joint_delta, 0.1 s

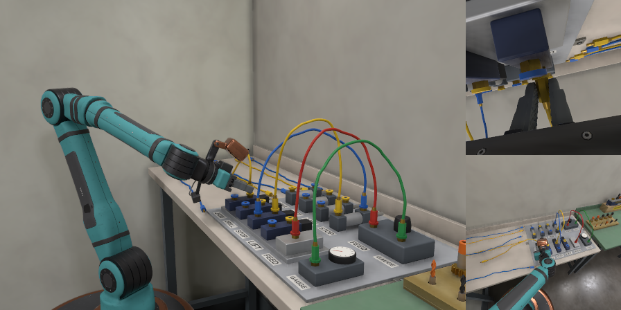R joints 36 -30 139 70 55 -94, 464 -80 80, 82 36 -45, -40 92 1, 15. Camera 443 -1340 453, -2 98 -21, 100 1 -2

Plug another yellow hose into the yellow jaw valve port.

R501500500502502500485
